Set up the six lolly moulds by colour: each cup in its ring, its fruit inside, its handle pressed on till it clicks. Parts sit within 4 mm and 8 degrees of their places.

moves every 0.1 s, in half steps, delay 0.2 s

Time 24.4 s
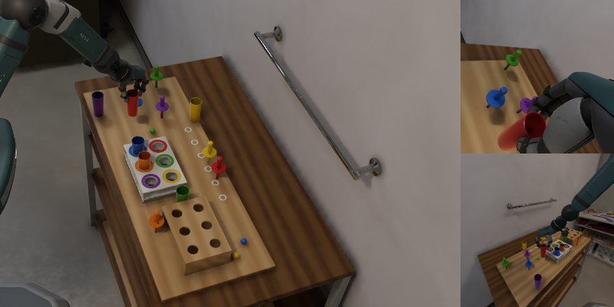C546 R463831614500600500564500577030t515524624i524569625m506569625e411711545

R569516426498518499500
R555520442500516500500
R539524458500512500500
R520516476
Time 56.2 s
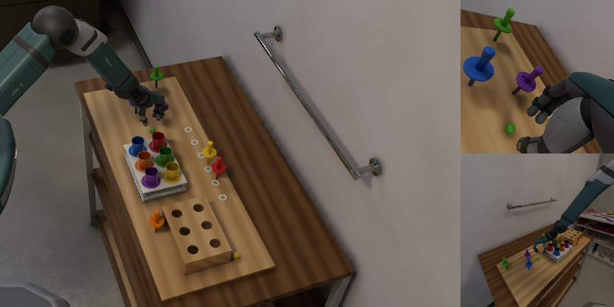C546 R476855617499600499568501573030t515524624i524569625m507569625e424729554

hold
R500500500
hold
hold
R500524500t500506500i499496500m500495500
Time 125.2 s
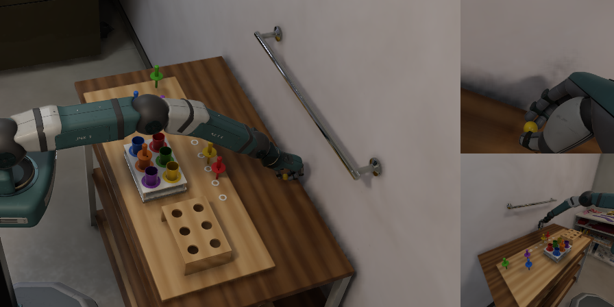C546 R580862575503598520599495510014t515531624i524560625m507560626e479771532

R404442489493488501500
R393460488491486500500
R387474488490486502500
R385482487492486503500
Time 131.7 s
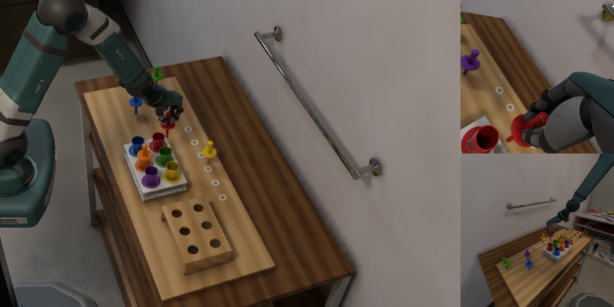C546 R488828590501600500573500568006t515536624i524558625m507556626e434703534

R488508508499498502500
hold
hold
hold
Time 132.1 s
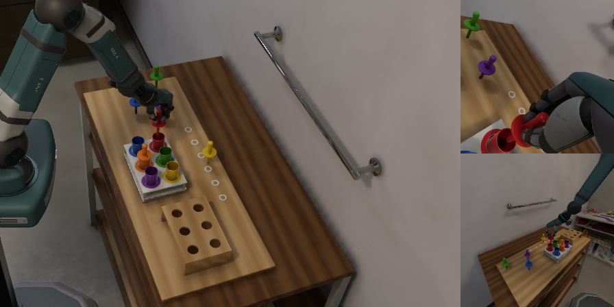C546 R482831592500600500571500571006t515536624i524558625m507556626e432703536

R502520496505504498500
R501542494511506496500
R502554496511506496500
R501554498508504497500
R501544498
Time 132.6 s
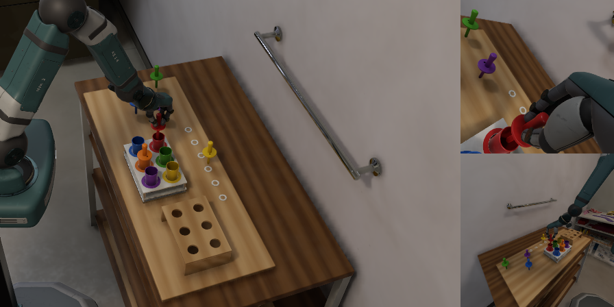C546 R482835592501600503572497569006t515536624i524558625m507556626e434705538

R501532498
R501524498
R498524499
R498526499
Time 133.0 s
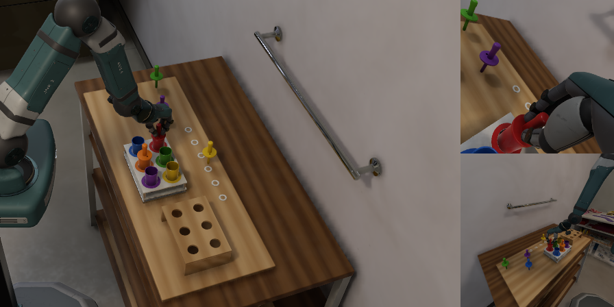C546 R483844592503600507574493567006t515536624i524558625m507556626e440711544

R501532498
R501534498
hold
R500522500
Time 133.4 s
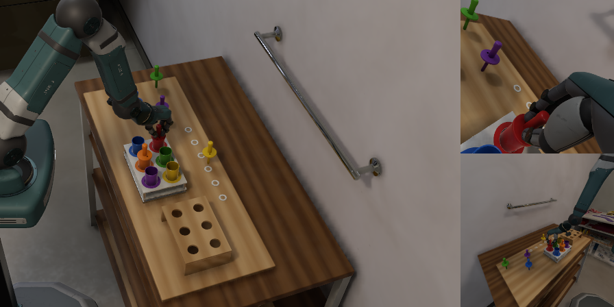C546 R483845592503600507574492567005t515537623i524559626m507557626e441712545

R501512498
R501510498
hold
hold
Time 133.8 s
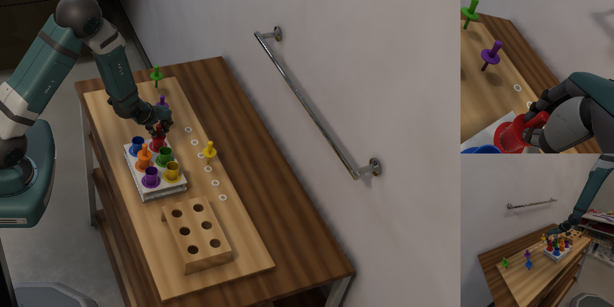C546 R483845592503600507574493567006t515537624i524559625m507557625e440712544

R501510498
R501508498t500502499i500498499m500498499
R501506498t500501500i500500501m500499500
Rt500498500i500502500m500502500
Rt500496500i500504500m500505500
R500504500t500488500i500510499m500513499
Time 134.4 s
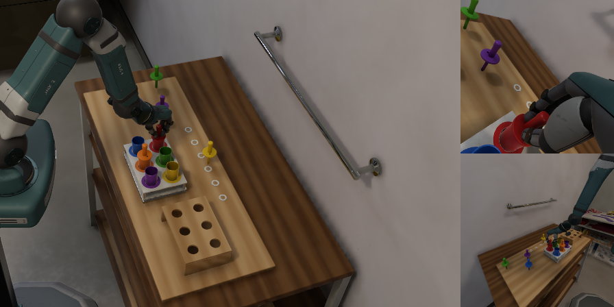C546 R483845592503600507574493567006t515537624i524559626m507557626e440712544

Rt500484501i500511500m500515500
R496494509500496500500t500483501i500507500m500514500
R489480524498492499500t500486501i500502500m500506500
R477470549498488499500t500495501m500499500
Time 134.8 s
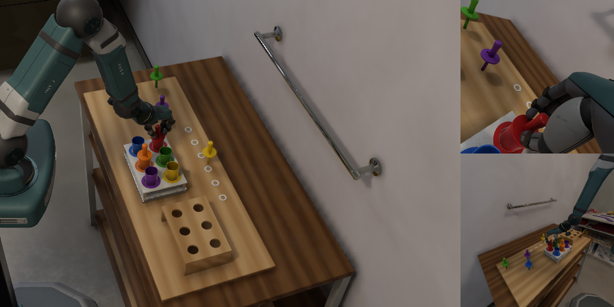C546 R483845592503600507574493567022t515530623i524568625m507567625e440712544

R466474574497482501500t500503500m500496500
R459484589497478503500t500506500
R456492596497478503500
R456496596497478501500
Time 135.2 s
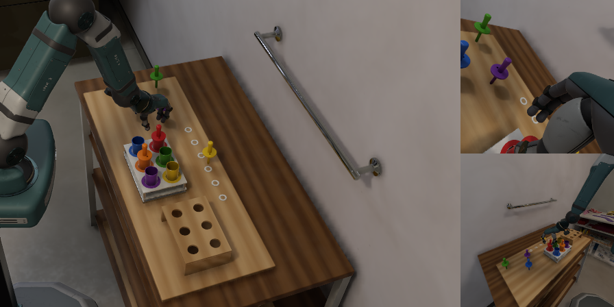C546 R478841601502600506567494574036t515519624i524570625m507571625e436710546

R455500598497478501500
R454502595497480501500
R456506592497482501500
R461510579497484501500
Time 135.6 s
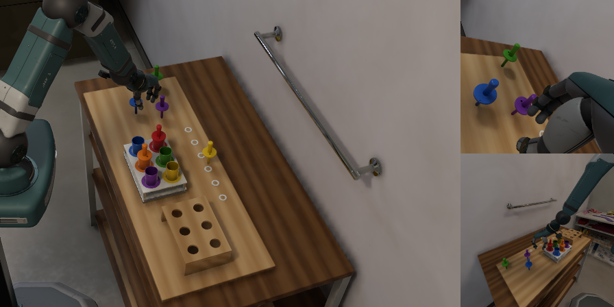C546 R470840621501600503555497584030t515524624i524570625m507570625e431713553

R470514561497488501500
R480512539
R490506517
hold
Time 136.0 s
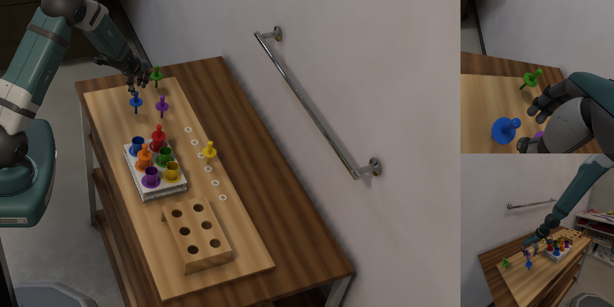C546 R462842638500600500545500589030t515524624i524570625m507570625e428719561

hold
hold
hold
R502522501t500504500i500495500m500496500
